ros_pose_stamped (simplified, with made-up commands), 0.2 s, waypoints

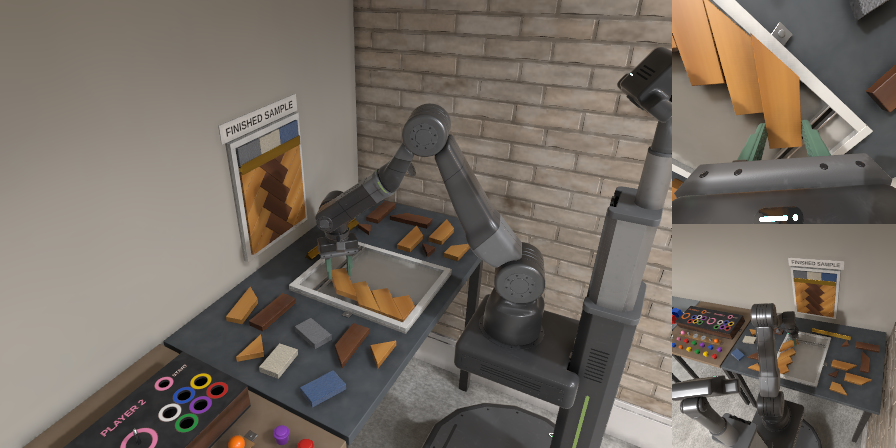R 558 67 60, -1 0 -100, 72 70 -1, 49. Base. Camera -152 1126 946, 49 -72 -49, -84 -54 -5
pose: {position: {x: 0.5580, y: 0.0670, z: 0.0601}, orientation: {x: -0.389, y: -0.921, z: 0.003, w: 0.002}}
gripper: {position: 0.0488}
base: {forward: 0.0000, left: 0.0000, turn_left: 0.000}

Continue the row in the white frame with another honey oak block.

pose: {position: {x: 0.5587, y: 0.0673, z: 0.0584}, orientation: {x: -0.389, y: -0.921, z: 0.000, w: -0.001}}
gripper: {position: 0.0439}
base: {forward: 0.0001, left: -0.0001, turn_left: 0.001}
